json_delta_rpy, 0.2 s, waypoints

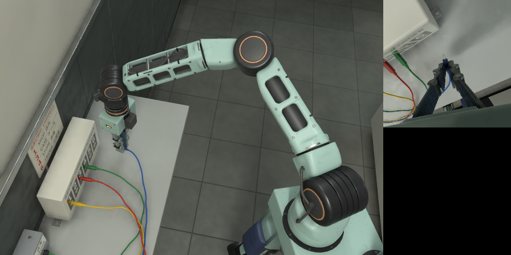R 471 -377 68, 0 0 -100, -59 -81 0, 10. Base. Camera 455 337 1123, -16 -57 -81, -98 19 6

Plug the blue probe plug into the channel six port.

{"arm": {"position": {"x": 14.5, "y": -0.9, "z": -0.6}, "rotation": {"roll": 0.1, "pitch": 0.0, "yaw": 9.0}, "grip": 0.00}, "base": {"forward": 0.1, "left": -0.1, "turn_left": 0.0}}
